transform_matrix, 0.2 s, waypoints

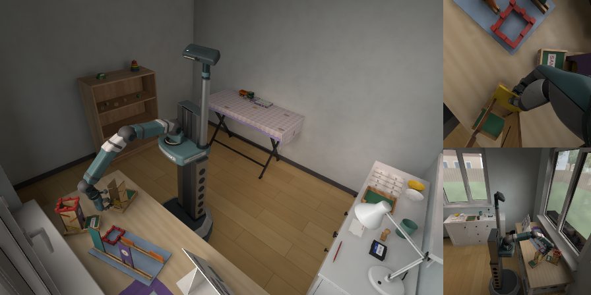R 563 63 98, -77 -26 -58, 51 28 -81, 0, tips 15 38 124, 20 52 125, 5 54 125. Base. Camera 831 1226 1284, -59 -58 -56, -74 67 8
matrix: -0.374 0.512 -0.773 0.563 0.923 0.284 -0.259 0.063 0.087 -0.811 -0.579 0.098; gripper: 0.000; thumb: 0.015 0.038 0.124; index: 0.020 0.052 0.125; middle: 0.005 0.054 0.125
base: 0.000 0.000 0.000

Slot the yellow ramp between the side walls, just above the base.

matrix: -0.351 0.523 -0.776 0.551 0.934 0.258 -0.248 0.055 0.071 -0.812 -0.579 0.087; thumb: 0.018 0.058 0.116; index: 0.020 0.037 0.118; middle: 0.005 0.048 0.122
base: 0.000 0.000 0.001
